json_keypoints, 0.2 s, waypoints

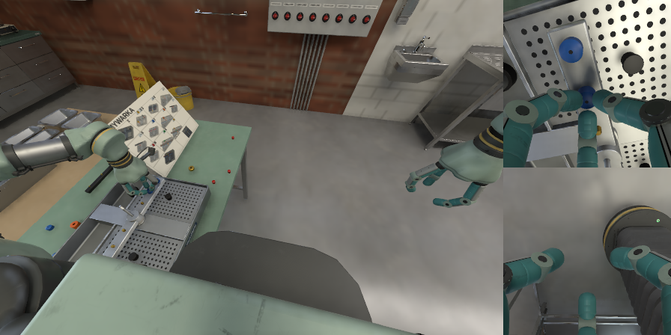R 411 -382 289, 0 0 -100, -87 50 0, 48, tips 0 -32 147, 28 16 147, -28 16 147. L 349 463 126, -1 0 -100, 25 -97 0, 11, tips 0 14 146, 11 -7 146, -12 -6 146. Base. Camera 99 15 660, 62 12 -78, 20 -98 0
{"right": {"points": [410.7, -381.9, 409.4, 440.2, -398.5, 289.4, 381.2, -364.6, 289.5], "thumb": [0.0, -31.9, 146.8], "index": [28.0, 15.7, 147.0], "middle": [-27.7, 16.1, 146.9]}, "left": {"points": [349.4, 463.3, 246.2, 352.5, 447.7, 126.3, 344.7, 478.0, 126.2], "thumb": [0.0, 14.3, 146.4], "index": [11.4, -6.9, 146.2], "middle": [-11.7, -6.3, 146.3]}, "base": [0.0, 0.0, 0.000]}

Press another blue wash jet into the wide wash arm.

{"right": {"points": [410.7, -381.9, 409.4, 440.4, -398.5, 289.4, 381.1, -364.5, 289.4], "thumb": [0.0, -32.3, 146.7], "index": [28.1, 15.8, 147.0], "middle": [-28.5, 15.5, 146.8]}, "left": {"points": [349.6, 463.4, 236.2, 351.6, 451.5, 116.3, 345.8, 474.3, 116.2], "thumb": [0.0, 10.9, 145.4], "index": [6.2, -3.8, 144.1], "middle": [-6.4, -3.7, 144.2]}, "base": [0.1, -0.1, 0.000]}
